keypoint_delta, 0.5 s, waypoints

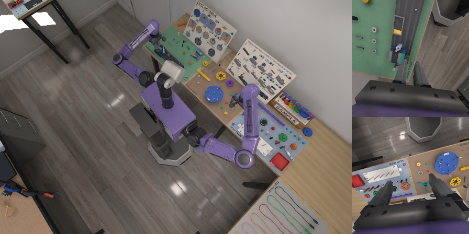R 346 1085 415, 0 100 0, -62 0 79, 94. L -197 1246 1012, 0 100 0, -70 0 -72, 21. Base. Camera 1374, -3 95 31, 100 4 0

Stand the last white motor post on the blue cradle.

R498499501501500501501500501 L496500499501500500501500500 B448494643
